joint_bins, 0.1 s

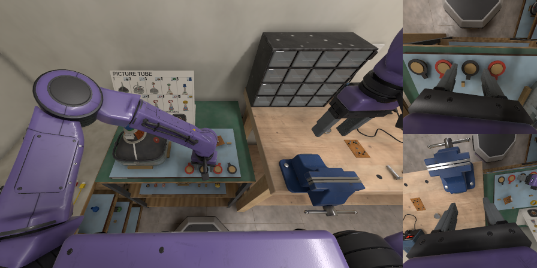R joints 155 83 58 122 -3 -150 102, 351 -348 1098, 0 0 -100, -3 100 0, 60. L joints 114 5 52 108 -58 -59 94, 377 -16 796, 0 0 -100, 18 98 0, 56. Torso joints 695. Base. Camera 123 -1 1401, 58 -1 -81, -1 -100 0

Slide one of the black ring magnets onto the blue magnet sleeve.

128 128 128 128 128 128 128 162 126 127 126 127 126 130 129 153 128 128 128 128
